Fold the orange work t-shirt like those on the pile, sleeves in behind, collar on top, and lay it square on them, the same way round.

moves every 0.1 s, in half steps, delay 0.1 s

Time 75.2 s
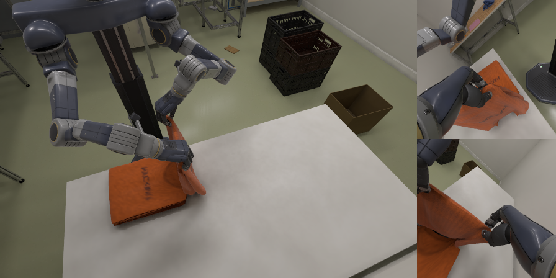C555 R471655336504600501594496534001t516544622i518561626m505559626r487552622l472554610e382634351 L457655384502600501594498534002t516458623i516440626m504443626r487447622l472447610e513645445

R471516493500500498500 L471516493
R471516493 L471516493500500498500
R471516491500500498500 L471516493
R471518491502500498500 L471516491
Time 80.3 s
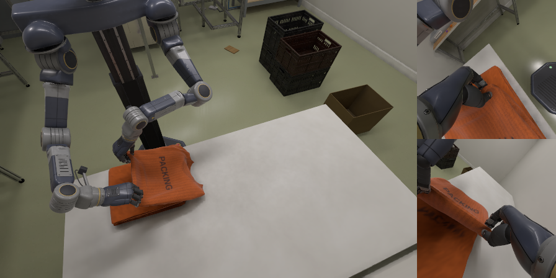C555 R424695318520598508592479534001t516544622i518561626m505559626r487552622l472554610e348661364 L408695366512599505593487534002t516458623i516440626m504443626r487447622l472447610e485655419

R478518496500500498500 L481518494500498498500
R480518496 L480518496
R480516496500500498500 L480518496
R480516496500500496500 L481518494500500498500e485494486
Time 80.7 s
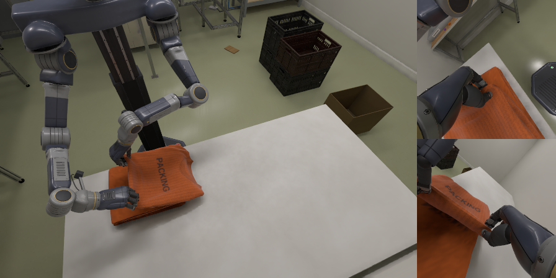C555 R419699317521597508591477534001t516544622i518561626m505559626r487552622l472554610e347662365 L405699364513599505593486534002t516458623i516440626m504443626r487447622l472447610e482655417

R480518496 L480516496
R481518494500502498500 L480516496
R481516494 L480518496498500498500
R480516496500500498500 L481518494
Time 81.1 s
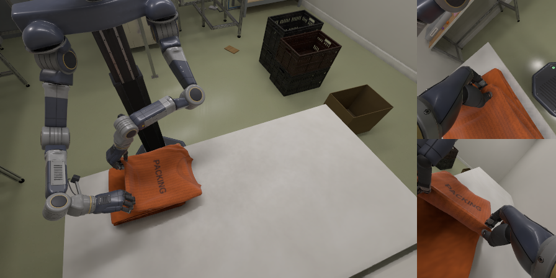C555 R414704315524597508591475533001t516544622i518561626m505559626r487552622l472554610e346663366 L400704363515599505593484534002t516458623i516440626m504443626r487447622l472447610e477655414

R480516496 L481516494500500498500
R480516496502500498500 L480516496
R480516496502500496500 L482516496
R480516496 L482518496
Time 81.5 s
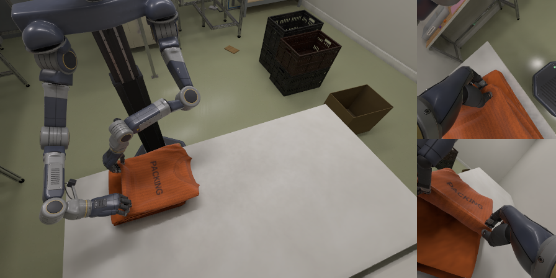C555 R410708313526596510590472533001t516545622i518561626m505559626r487552622l472554610e345662366 L395708361516598506593483534002t516458623i516440626m504443626r487447622l472447610e473655412

R480516496 L480516496500500498500
R481516494500500498500 L478516496
R479516494 L479516494
R480514496 L481516494500500498500
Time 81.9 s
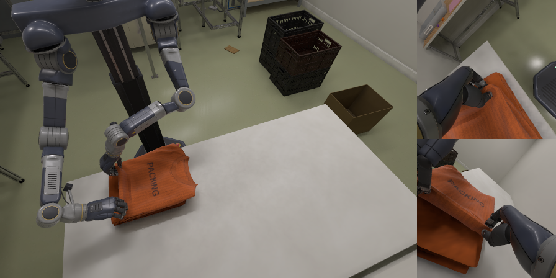C555 R406712312527596510590471533001t516545622i518561626m505559626r487552622l472554610e345662366 L391712359517598506592482534002t516458623i516440626m504443626r487447622l472447610e469655411

R480514496500500498500 L480516496
R478516496 L478516496
R480516496 L480516496
R482514496500500500500 L482514496500498498500
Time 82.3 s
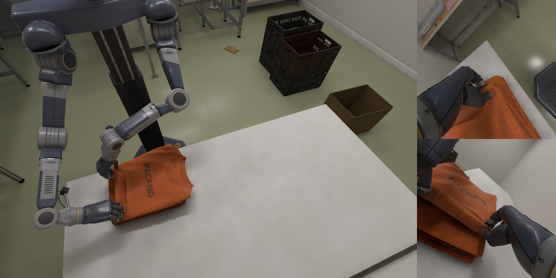C555 R401716310529595511590470533001t516545622i518561626m505560626r487552622l472554610e345660364 L386716357518598507592480533002t516458623i516440626m504443626r487447622l472447610e462654408

R484510496 L484512496
R488508499 L488508499
R492506501500500500500 L492506499
R496502502
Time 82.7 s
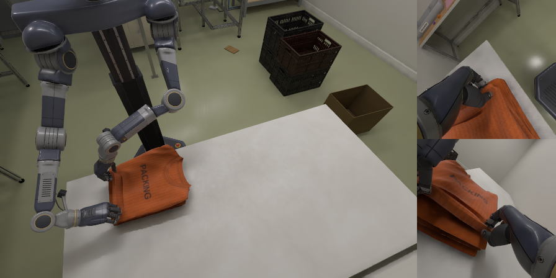C555 R398718309529595511589469533001t517544622i518561626m505559626r487552622l472554610e346659363 L383718357519598507592479534002t516458623i516440626m504442626r487447622l472447610e458654407

Ri502477491 L498502502
hold
hold
Rt501528485
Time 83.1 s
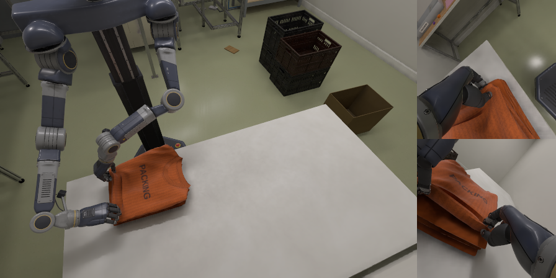C555 R398718309529595511589469532001t520544622i526560626m505559626r487552622l472554610e346659363 L383718356519598507592479534002t516458623i516440626m504442626r487447622l472447610e458654407

hold
Rr500499500
Rm500487494
Rl500499500
hold
hold
Rt500529484
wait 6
R496498502 L498500502
R492498499 L494498501500502500500
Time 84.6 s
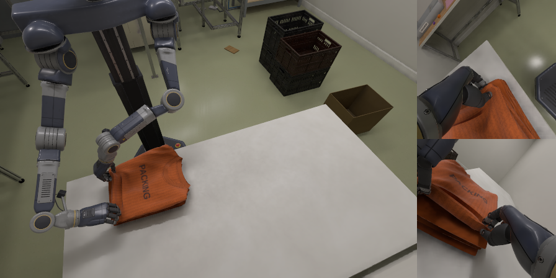C555 R398718309529595511589469532001t520544622i526560626m505559626r487552622l472553610e346659363 L383718356519598507592479534002t516458623i516440626m504442626r487447622l472447610e458654407

R490496499 L492496501
R490496499t500528484 L492496499t503469484
R492496499498500500500t498521490i494481493m500490496r500501500l500502500 L492496499t502477489i504520492m501509496r501500500l500498500
R496496502t496503498i495491497m500497498r500506500l500505500 Lt500494497i504510496m501502498r500495500l500495500
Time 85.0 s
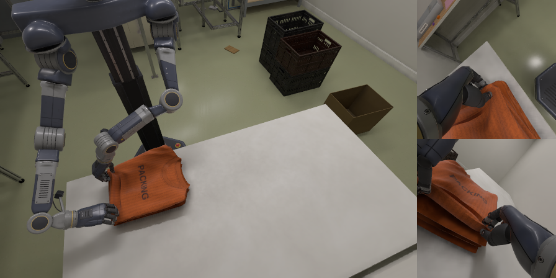C555 R396718308529595511589469532001t520544622i526560626m505559626r487552622l472553610e345658362 L381717356520598507592479533002t516458623i516440626m504442626r487447622l472447610e456653406

R498498502t495491502i497498499m500501499r500508499l501506500 L496498502t498506501i504502499m500498499r500493500l500493500
R496498502t496489502i498499499m500502499r500508500l500507500 L496498502t497508501i502500499m500498499r500493500l500492500
R496496502t497488502i499503499m500505500r500507500l500506500 L496498502t497510501i502497499m500496499r500493500
R496496502t498491501m500504500l500506500 L496498502t498508501m500495500l500494500
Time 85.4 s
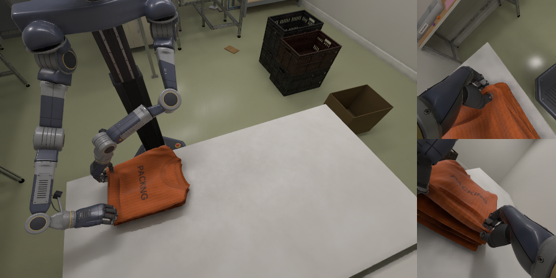C555 R395718307529595510589469532010t516535624i521560626m504560625r487560622l472560609e345658362 L380717355519598507592479533010t516465624i521440625m504440625r487440622l472439610e455652406

R498496502i499505500m500505500r500505500l500506500 L498498502t498509500i500495500m500495500r500495500l500494500
R498496502t500498500i500503500 L498498502t500505500i500496500m500496500r500496500l500494500
R496496502t501497499i500505500m500504500r500505500l500506500 L498498500i499495501m500496501r500495500l500495500
R496496502t501498499i500503500l500504500 L496496500t501502500i500496500m500496500r500495500l500495500
